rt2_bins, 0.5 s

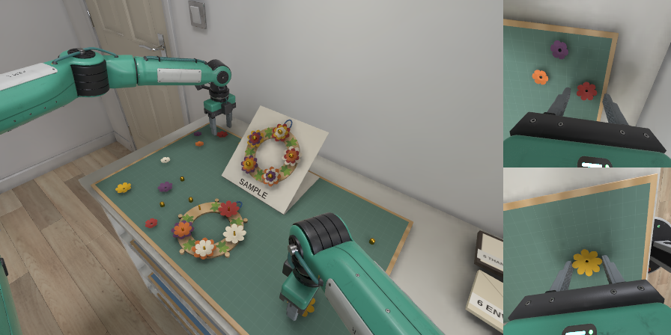R 498 -228 29, 0 0 -100, -99 -11 0, 57. L 777 365 49, -1 1 -100, 100 2 -1, 64. Base. Camera 266 -315 574, 53 54 -65, 72 -70 1

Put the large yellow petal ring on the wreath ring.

0 128 144 155 128 128 128 124 128 128 128 128 128 128 107 128 128 128
